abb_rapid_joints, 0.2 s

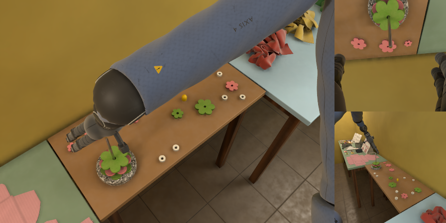R joints -7 129 12 129 -68 2 103, 609 -560 248, 34 -32 -88, 77 63 7, 152, tips 0 -93 177, 15 90 178, -15 90 178. Torso joints 546. Base. Camera 378 -192 893, 8 -57 -82, -99 -13 0
MoveAbsJ [-6.8,128.5,11.6,129.2,-68.1,2.2,103.1], vmax, fine, tool0;
g_MoveTo 152.3;
Set_thumb [0.0,-92.8,176.5];
Set_index [15.2,90.0,178.1];
Set_middle [-15.2,90.3,178.1];
Set_torso [546.0];
Set_base [0.0,0.0,0.0];

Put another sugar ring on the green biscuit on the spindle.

MoveAbsJ [-5.9,128.7,11.6,128.8,-68.5,3.2,102.5], vmax, fine, tool0;
g_MoveTo 143.3;
Set_thumb [0.0,-81.5,176.6];
Set_index [15.2,80.0,178.1];
Set_middle [-15.2,79.8,178.1];
